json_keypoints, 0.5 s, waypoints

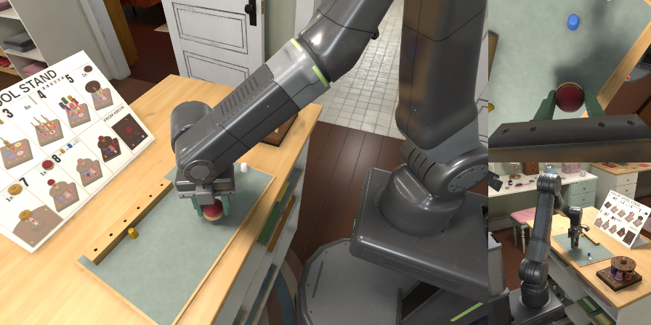R 464 223 45, 0 1 -100, -89 -45 -1, 46. Base. Camera 225 498 541, 34 -62 -71, -90 -42 -6
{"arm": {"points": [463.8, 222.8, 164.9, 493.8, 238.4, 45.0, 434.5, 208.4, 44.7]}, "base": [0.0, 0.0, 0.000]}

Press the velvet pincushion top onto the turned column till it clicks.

{"arm": {"points": [483.8, 126.0, 207.1, 504.8, 144.5, 87.0, 462.5, 107.7, 87.1]}, "base": [-0.1, 0.0, 0.000]}
